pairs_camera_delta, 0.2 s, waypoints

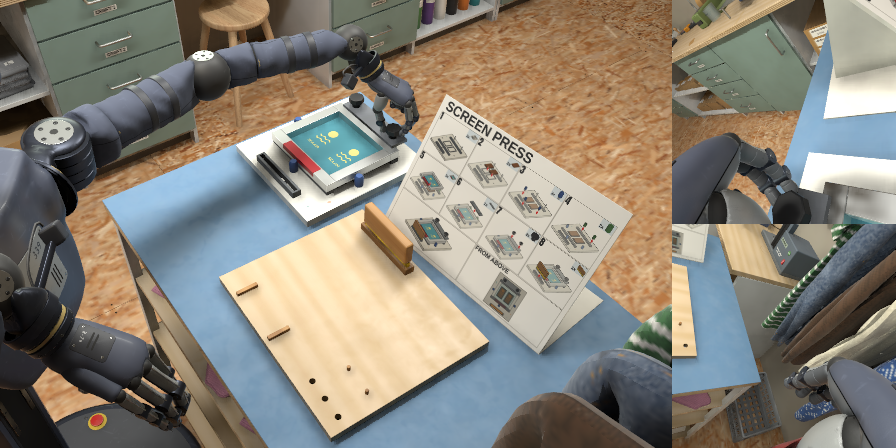R -238 198 824, 0 69 72, 99 11 -10, 96, tips 15 -12 123, 21 106 124, 4 106 125, -13 107 122, -28 104 102. L 129 -216 1571, 0 69 72, -98 -15 15, 27, tips 17 -26 125, 23 -68 126, 5 -67 125, -10 -42 56, -22 -41 51. Base. Camera 1933, 0 -69 -72

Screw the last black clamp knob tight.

R: position x=+0 y=+1 z=+0 thumb thumb_x=+0 thumb_y=+0 thumb_z=+0 | L: position x=+0 y=+1 z=+0 rotation rx=+0.0 ry=-1.0 rz=-1.1 grip=-13 thumb thumb_x=+1 thumb_y=+0 thumb_z=+0 index index_x=+0 index_y=-1 index_z=+0 middle middle_x=+1 middle_y=+0 middle_z=+0 ring ring_x=+1 ring_y=+1 ring_z=+0 little little_x=+0 little_y=+0 little_z=+1 | base forward=+0 left=+0 turn_left=+0.0
